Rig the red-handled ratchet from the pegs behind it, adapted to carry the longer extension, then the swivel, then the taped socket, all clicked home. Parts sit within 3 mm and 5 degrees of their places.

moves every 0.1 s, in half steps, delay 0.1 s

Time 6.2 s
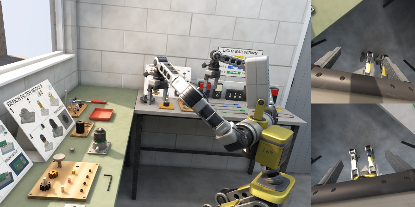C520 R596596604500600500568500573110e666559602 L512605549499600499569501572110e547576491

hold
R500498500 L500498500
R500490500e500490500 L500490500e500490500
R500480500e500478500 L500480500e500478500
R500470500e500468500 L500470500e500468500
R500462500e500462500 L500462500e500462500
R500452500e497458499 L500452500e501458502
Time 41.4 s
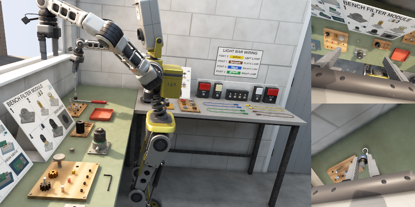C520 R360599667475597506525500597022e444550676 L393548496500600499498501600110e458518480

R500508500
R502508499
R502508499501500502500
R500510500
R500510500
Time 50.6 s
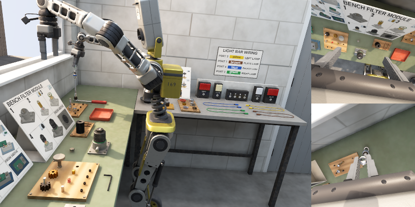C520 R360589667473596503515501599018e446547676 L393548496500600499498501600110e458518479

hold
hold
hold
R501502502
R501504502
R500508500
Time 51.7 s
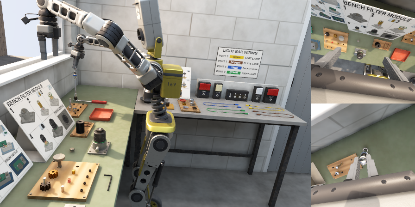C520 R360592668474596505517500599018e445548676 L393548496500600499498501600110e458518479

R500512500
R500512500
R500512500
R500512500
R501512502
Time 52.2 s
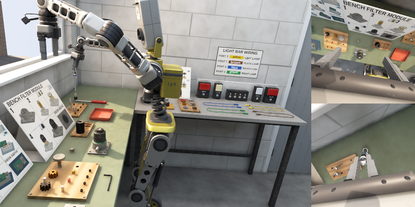C520 R360595668474596505517500599018e445549677 L393548496500600499498501600110e458518479

R501514502
R501518502
R501520502
R501524502
R499526503
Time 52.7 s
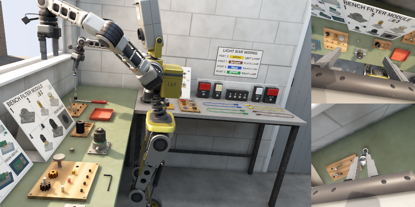C520 R360596667473596504517500599018e446550677 L393548496500600499498501600110e458518479

R499530503
R501528502
R501534502
R500538504
R496504502500500500500
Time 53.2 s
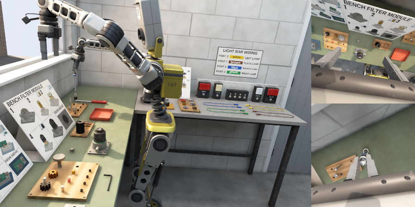C520 R360597667472596505517500599018e446550678 L393548496500600499498501600110e458518479

R497504503500500496500
R497504503
hold
R502504499500500500500
R500504500
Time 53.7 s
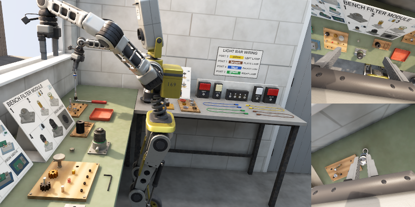C520 R360597667473596505517500599018e445550677 L393548496500600499498501600110e458518479

hold
R503500503
R507492501500500500500
R507488501499500503500
hold
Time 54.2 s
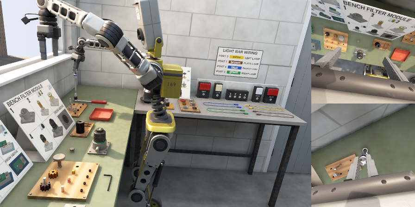C520 R361597668473596505517500599018e446550678 L393548496500600499498501600110e458518479

hold
hold
hold
R497498499502500499500
R495502498501500497500
hold
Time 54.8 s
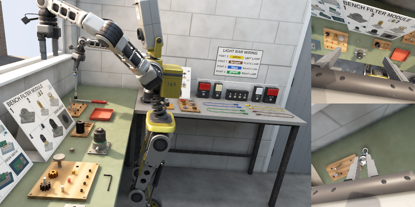C520 R361596668472596504517500599018e446550678 L393548496500600499498501600110e458518479

R499500498500500500517
hold
hold
R501502502
R503500501
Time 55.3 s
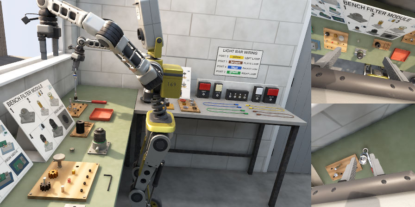C520 R360596667473596505517500599035e446550677 L393548496500600499498501600110e458518479

R514492498
R529480496500500500504
R547464493
R563450490499500498510
R577442491
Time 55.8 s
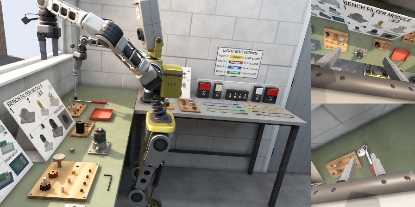C520 R368590666473596505517500599049e453548684 L393548496500600499498501600110e458518479

R579440492500500500507
R575444492
R567450493499500498504
R550464496
R532476497
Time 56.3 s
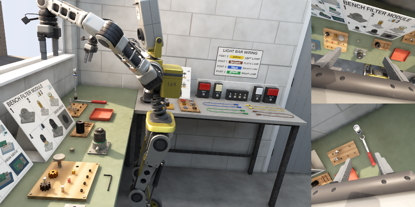C520 R387576664473596504517500599060e465546691 L393548496500600499498501600110e458518479

R514490498
hold
R502500499
hold
hold
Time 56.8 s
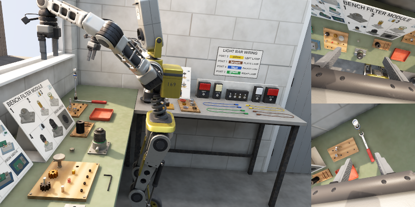C520 R390574664474596504517500599060e465546691 L393548496500600499498501600110e458518479

hold
hold
hold
hold
hold
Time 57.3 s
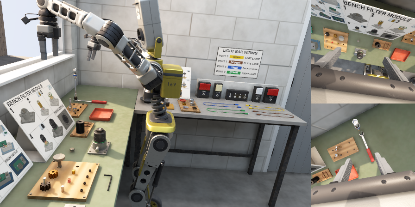C520 R390574664474596504517500599060e465546691 L393548496500600499498501600110e458518479

done
